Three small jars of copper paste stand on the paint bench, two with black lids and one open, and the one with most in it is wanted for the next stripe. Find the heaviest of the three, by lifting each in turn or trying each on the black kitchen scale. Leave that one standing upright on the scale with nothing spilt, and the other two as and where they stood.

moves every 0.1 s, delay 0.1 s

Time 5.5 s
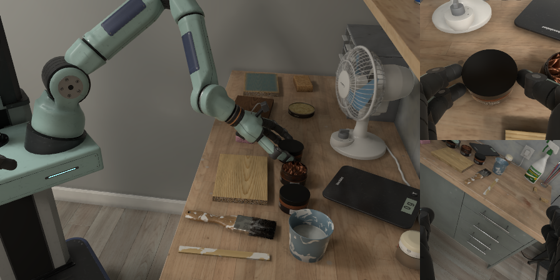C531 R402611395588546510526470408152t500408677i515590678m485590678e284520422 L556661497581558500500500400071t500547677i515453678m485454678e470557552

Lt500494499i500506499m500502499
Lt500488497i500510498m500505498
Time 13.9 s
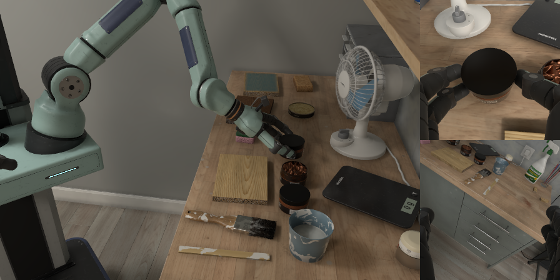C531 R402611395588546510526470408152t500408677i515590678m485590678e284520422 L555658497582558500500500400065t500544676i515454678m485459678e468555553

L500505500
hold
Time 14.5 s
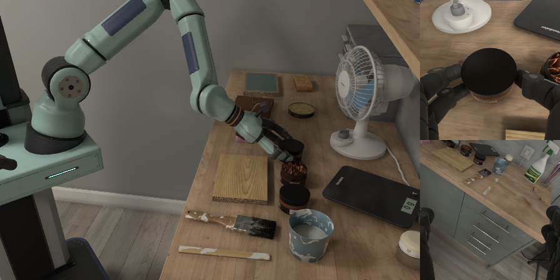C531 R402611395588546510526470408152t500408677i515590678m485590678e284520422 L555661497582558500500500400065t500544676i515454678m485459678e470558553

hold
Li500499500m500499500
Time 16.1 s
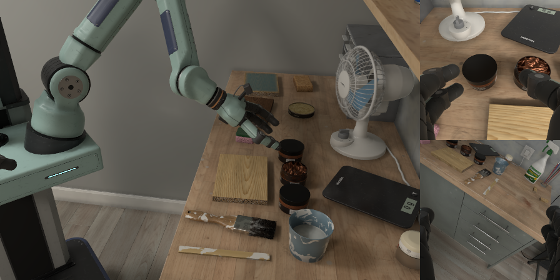C531 R402611394588546510526470408152t500408677i515590678m485590678e284520422 L542644489582557499499500400083t500553677i515448678m485449678e457541546

L491500446500503500500m500499500e525516481
L491500446500502500500e527518478
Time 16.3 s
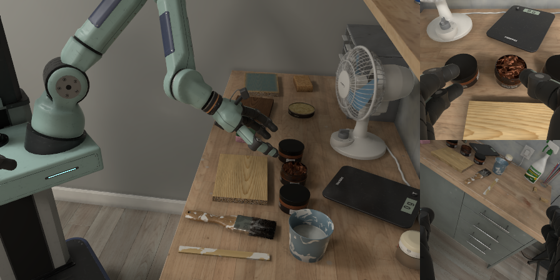C531 R402611395588546510526470408152t500408677i515590678m485590678e283520422 L540644481582557498497500400083t500554677i515448678m485448678e460542543

L490500446500502500500e526519474
L490500447500503499500e523519472
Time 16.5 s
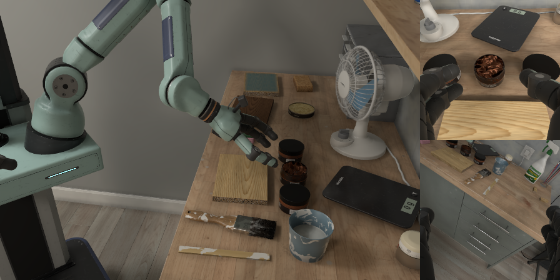C531 R402611395588546510526470408152t500408677i515590678m485590678e284520422 L538644467582557496495500400084t500554677i515448678m485448678e466546538

L491500451500503499500e519517472
L491500458e516514474
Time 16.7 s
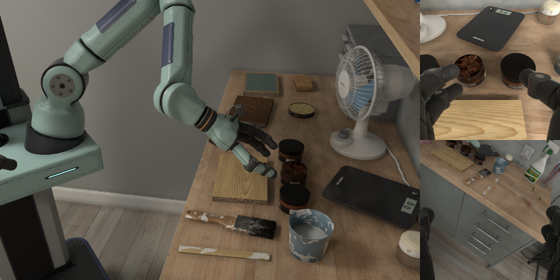C531 R402611395588546510526470408152t500408677i515590678m485590678e283520422 L536644455582557494493500400084t500554677i515448678m485448678e471550532

L494499469499502500500
L496500480
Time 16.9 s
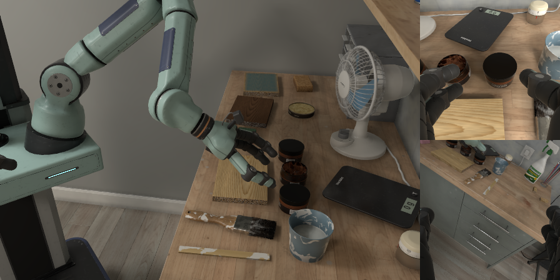C531 R402611395588546510526470408152t500408677i515590678m485590678e283520422 L534644449582557494492500400084t500554677i515448678m485448678e475553526

L498500491
hold
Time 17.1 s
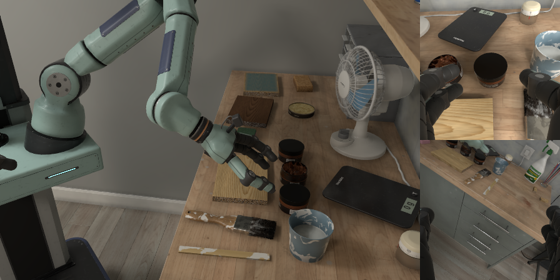C531 R402611395588546510526470408152t500408677i515590678m485590678e284520422 L534644444582557493491500400084t500554677i515448678m485448678e476555523

hold
hold
L504504499500499500500
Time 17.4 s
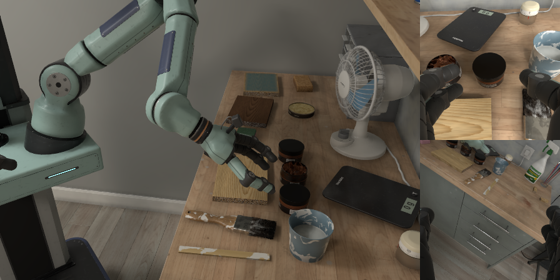C531 R402611395588546510526470408152t500408677i515590678m485590678e284520422 L534644443582557492491500400084t500554677i515448678m485448678e476555523

L509510498500497500500
L515518498500496500500
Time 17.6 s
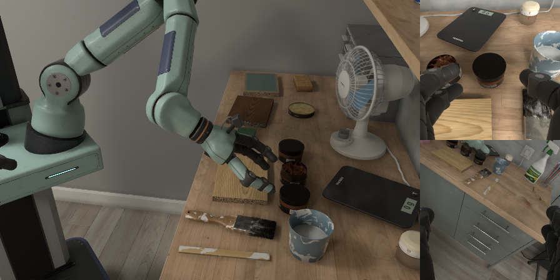C531 R402611395588546510526470408152t500408677i515590678m485590678e284520422 L534644443582557493491500400084t500554677i515448678m485448678e477556522

L519523498500495500500e516525490
L521523498e516527492
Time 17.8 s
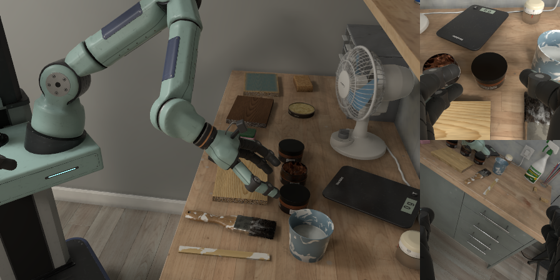C531 R402611394588546510526470408152t500408677i515590678m485590678e284520422 L537648443582557495495500400084t500554677i515448678m485448678e479559520

L520522498e514525497
L516518499500500499500e510518498
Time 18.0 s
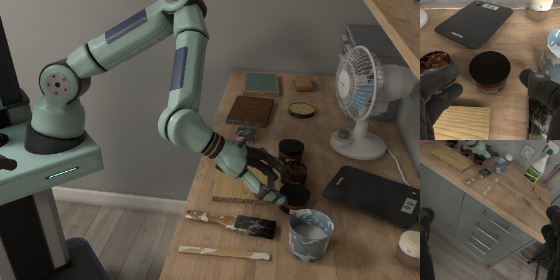C531 R402611394588546510526470408152t500408677i515590678m485590678e283520422 L542653442582557498498500400084t500554677i515448678m485448678e483565518

L512514500e507514498
L509510500
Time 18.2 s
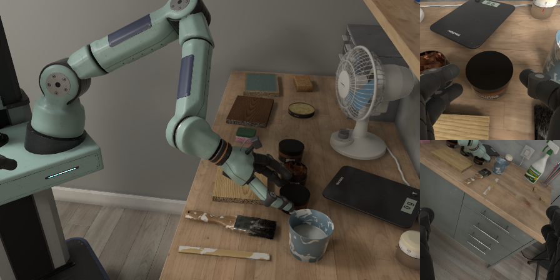C531 R402611395588546510526470408152t500408677i515590678m485590678e284520422 L545656442582557498498500400084t500554677i515448678m485448678e485569518

L507508500
L504505500
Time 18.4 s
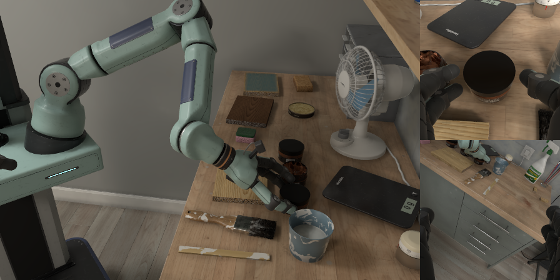C531 R402611395588546510526470408152t500408677i515590678m485590678e284520422 L547659442583556498498500400084t500554677i515448678m485448678e486572518

hold
hold
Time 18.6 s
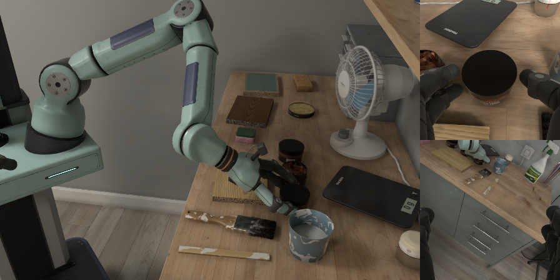C531 R402611395588546510526470408152t500408677i515590678m485590678e284520422 L549661442583556498498500400084t500554677i515448678m485448678e487573518

Lt500498500i500502500m500502500
Lt500495500i500505500m500505500
Lt500491500i500508500m500509500
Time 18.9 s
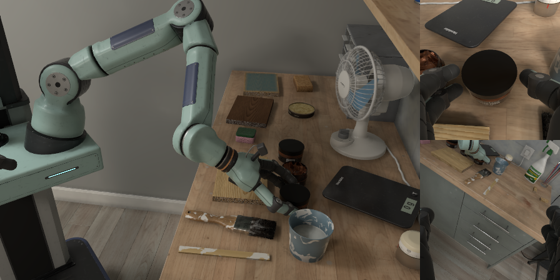C531 R402611395588546510526470408152t500408677i515590678m485590678e284520422 L549661442583556498498500400084t500554677i515448678m485448678e487573518

Lt500489500i500511500m500511500
Lt500489500i500512500m500512500
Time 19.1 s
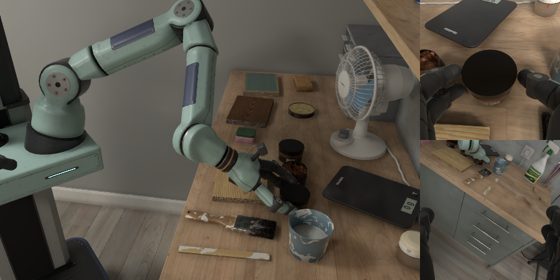C531 R402611395588546510526470408152t500408677i515590678m485590678e284520422 L549661442583556498498500400075t500550677i515452678m485452678e487573518

Lt500498500i500502500m500501500
Lt500493499i500506499m500502500
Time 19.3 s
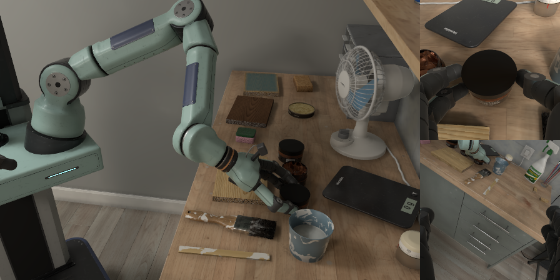C531 R402611395588546510526470408152t500408677i515590678m485590678e284520422 L549661442583556498498500400068t500547677i515454679m485458678e487573518

Lt500487497i500510498m500505499
L500499500t500486497i500512498m500508499
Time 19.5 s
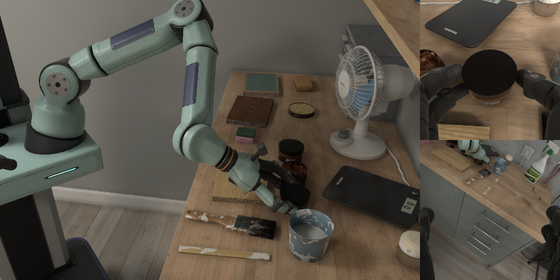C531 R402611395588546510526470408152t500408677i515590678m485590678e284520422 L549661442583556498498500400069t500547677i515454679m485457678e487573518

L500495500t500485497i500514498m500510498
L500489500i500515498
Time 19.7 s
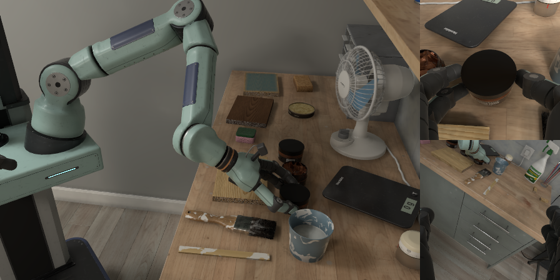C531 R402611395588546510526470408152t500408677i515590678m485590678e284520422 L549661442583556498498500400067t500545676i515453678m485457678e487573518

L500480500
L500473500e491483505
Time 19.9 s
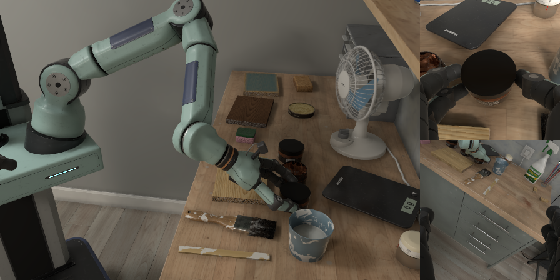C531 R402611395588546510527470408152t500408677i515590678m485590678e284520422 L549659442583556498498500400067t500545676i515453678m485458678e486571518

L499474500e492485505
L499481500
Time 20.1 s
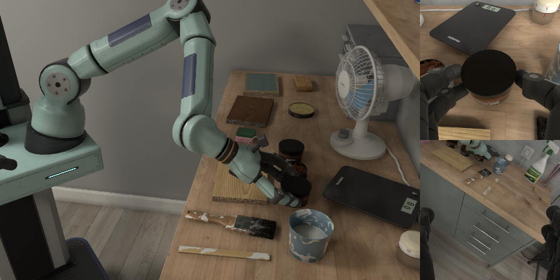C531 R402611395588546510527470408152t500408677i515590678m485590678e284520422 L549655442583556498497500400067t500545676i515453678m485458678e484567519

L500489500
hold
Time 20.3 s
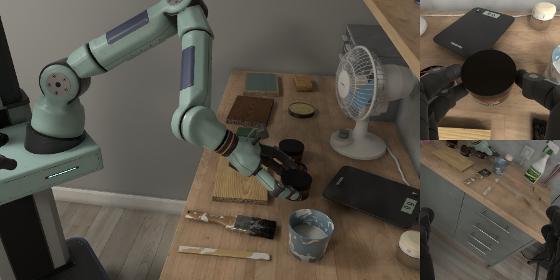C531 R402611395588546510526470408152t500408677i515590678m485590678e284520422 L548649442583556498497500400067t500545676i515453678m485458678e483565520

hold
hold
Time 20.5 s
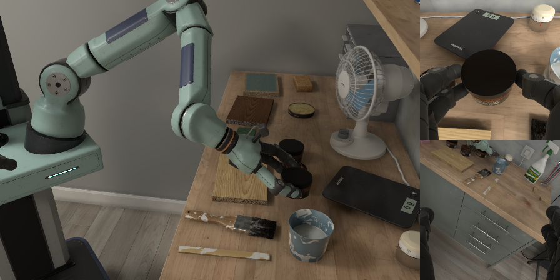C531 R402611395588546510526470408152t500408677i515590678m485590678e284520422 L548648442582557498497500400067t500545676i515453678m485458678e482564520

L505496501
L512492503
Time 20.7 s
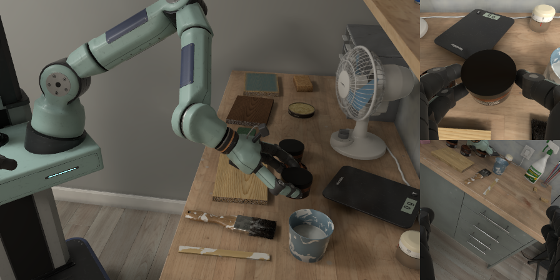C531 R402611395588546510526470408152t500408677i515590678m485590678e284520422 L549648442582557498497500400067t500545676i515454678m485458678e482564520

L523490505500501500500
L532492507500502500500e502505512
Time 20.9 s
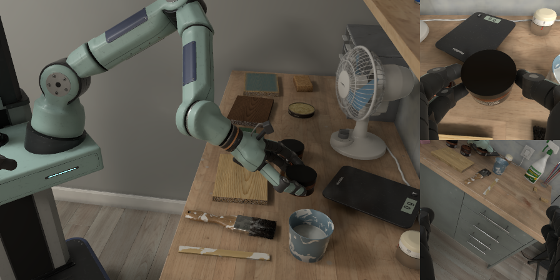C531 R402611394588546510526470408152t500408677i515590678m485590678e284520422 L552646443582556498497500400067t500545676i515454678m485458678e482563521

L541495509500503500500e505511514
L547499511500503500500e506513513
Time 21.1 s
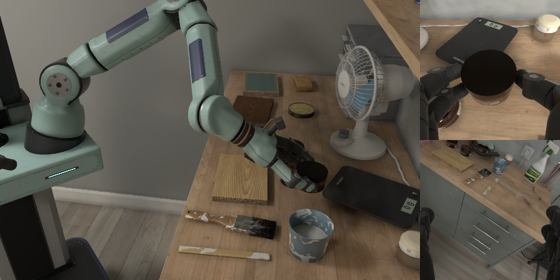C531 R402611395588546510526470408152t500408677i515590678m485590678e284520422 L560645445582557497496500400067t500545676i515454678m485458678e482564523

L549500511500504500500e507515511
L549499511500504500500e508517510
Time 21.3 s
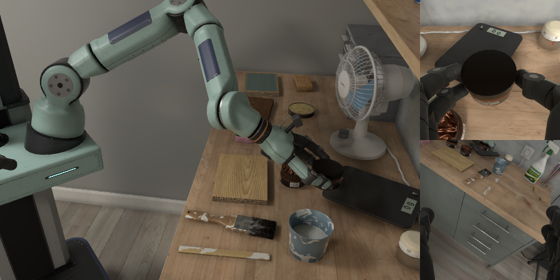C531 R402611395588546510526470408152t500408677i515590678m485590678e284520422 L570645447582557495494500400067t500545676i515454678m485458678e484567525

L549499512499504499500
L548501511499504499500
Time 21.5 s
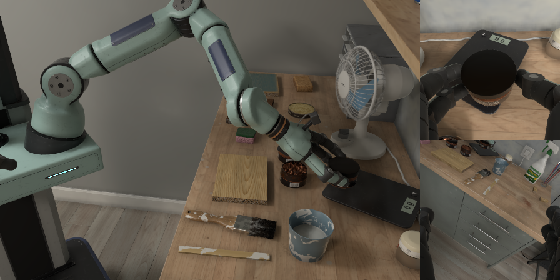C531 R402611395588546510526470408152t500408677i515590678m485590678e284520422 L581645449582557493491500400067t500545676i515454678m485458678e485571527

L541511509500504499500
L531519507500503499500e510526501
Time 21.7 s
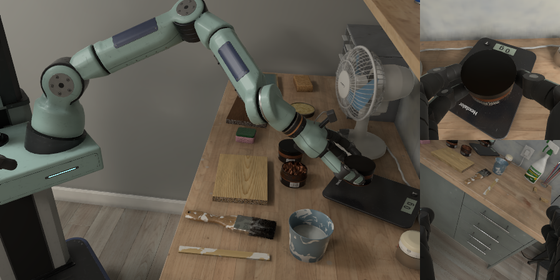C531 R402611395588546510526470408152t500408677i515590678m485590678e284520422 L591645452582557491488500401067t500545676i515454678m485458678e487574528

L518523504e509525501
L507521501
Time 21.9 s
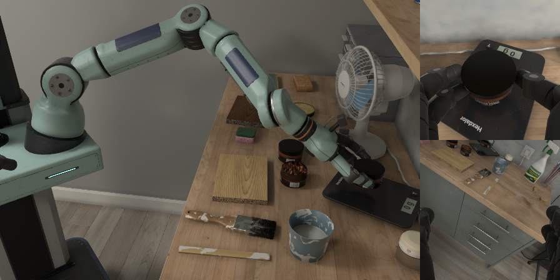C531 R402611394588546510526470408152t500408677i515590678m485590678e284520422 L597650453582557489487500401067t500545676i515454678m485458678e489580528

L500515499
L499510499t500489498i500511498m500507499
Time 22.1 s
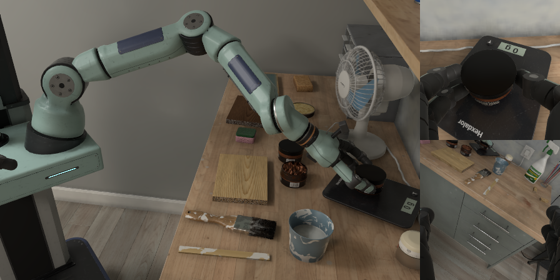C531 R402611395588546510526470408152t500408677i515590678m485590678e284520422 L598654453582557489487500401067t500545676i515454678m485458678e491584528

L499505500t500496500i500504500m500502500
Lt500501500i500499500m500499500
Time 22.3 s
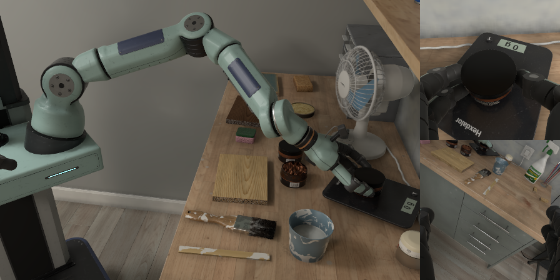C531 R402611395588546510526470408152t500408677i515590678m485590678e284520422 L598656453582556489486500401067t500545676i515454678m485458678e491585528

hold
Lt500501500i500499500m500499500
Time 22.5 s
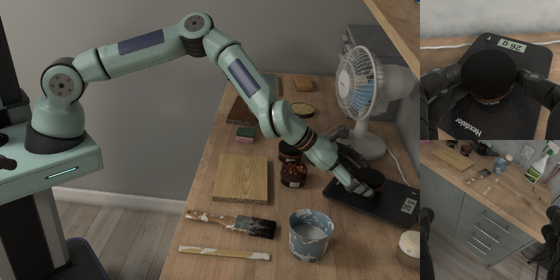C531 R402611395588546510526470408152t500408677i515590678m485590678e284520422 L597656453582556489486500401069t500546677i515452679m485457678e491585528

Li500499500m500499500
Lt500503500i500497500m500497500
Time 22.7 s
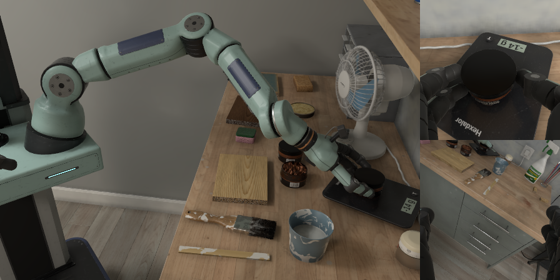C531 R402611395588546510526470408152t500408677i515590678m485590678e284520422 L597656453582556489486500401071t500547677i515452679m485456678e491585528

Lt500507500i500493500m500492500
Lt500508500m500492500
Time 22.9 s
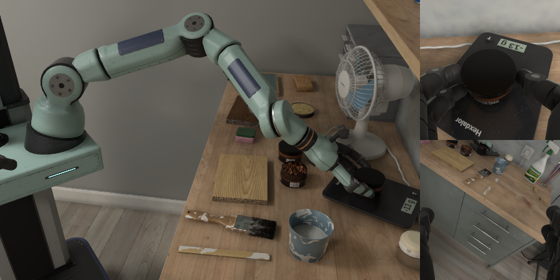C531 R402611395588546510526470408152t500408677i515590678m485590678e284520422 L597656453582556489486500401073t500548677i515450679m485455678e491585528

Lt500505500i500496500
Li500500499m500497500
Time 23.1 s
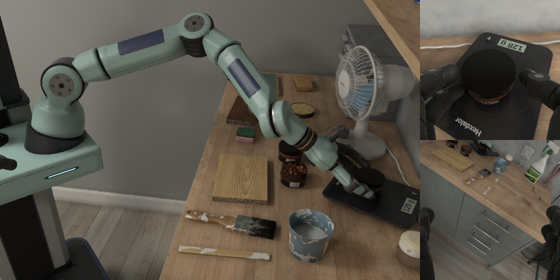C531 R402611395588546510526470408152t500408677i515590678m485590678e284520422 L597656453582556489486500401084t500554677i515446679m485449678e491585528

hold
Lm500499500
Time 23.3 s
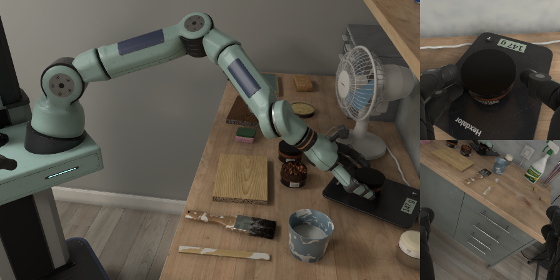C531 R402611395588546510526470408152t500408677i515590678m485590678e284520422 L597656453582556489486500401085t500554677i515446678m485448678e491585528

hold
hold
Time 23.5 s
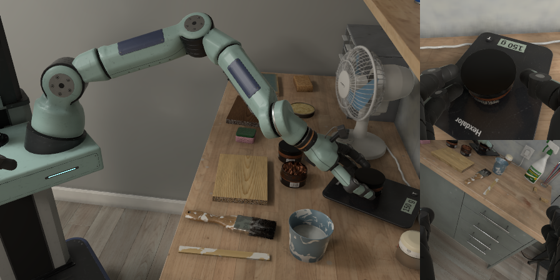C531 R402611395588546510526470408152t500408677i515590678m485590678e284520422 L597656453582556489486500401085t500554677i515447678m485448678e491585528

Lt500496500i500504500m500504500
Lt500493500i500507500m500507500
Lt500490500i500510500m500510500
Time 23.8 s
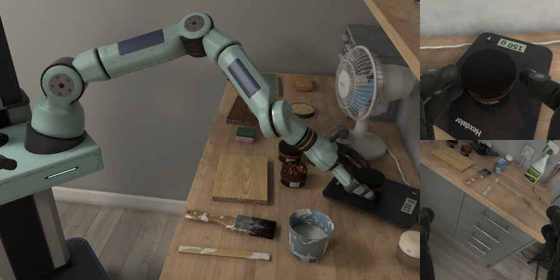C531 R402611395588546510526470408152t500408677i515590678m485590678e284520422 L597656453582556489486500401082t500553677i515448678m485449678e491585528

Lt500489500i500512500m500511500
Lt500489500i500500501m500511500
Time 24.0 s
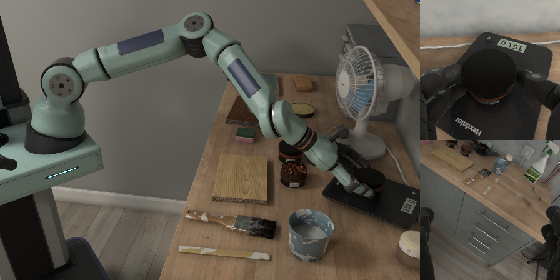C531 R402611395588546510526470408152t500408677i515590678m485590678e284520422 L597656453582556489486500401071t500547677i515453678m485455678e491585528

Lt500496500i500503500m500501500
Lt500492498i500508499m500503499
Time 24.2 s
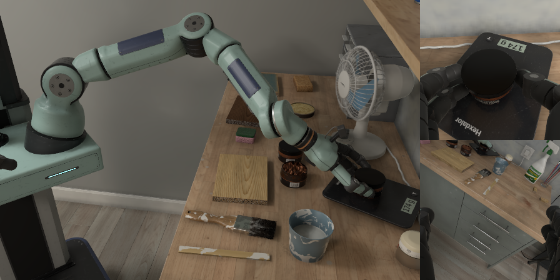C531 R402611395588546510526470408152t500408677i515590678m485590678e284520422 L597656453582556489486500401068t500545677i515452678m485458678e491585528

Lt500488497i500513498m500508498
L500496500
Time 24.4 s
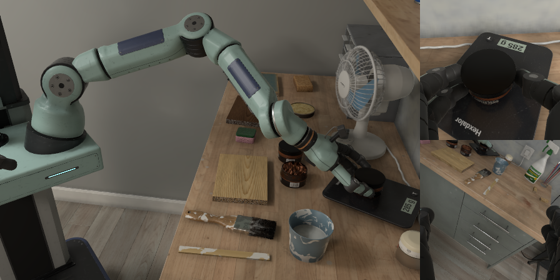C531 R402611395588546510526470408152t500408677i515590678m485590678e284520422 L597656453582556489486500401067t500545677i515453678m485457678e491585528

L500490500t500486497i500515498m500511498
L500483499t500486498
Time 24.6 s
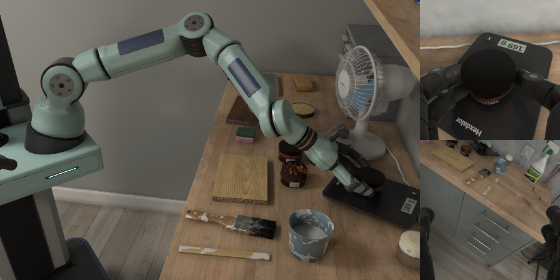C531 R402611395588546510526470408152t500408677i515590678m485590678e284520422 L597656453582556489487500401066t500544676i515453678m485458678e491585528

L500479499
L500482500m500510499
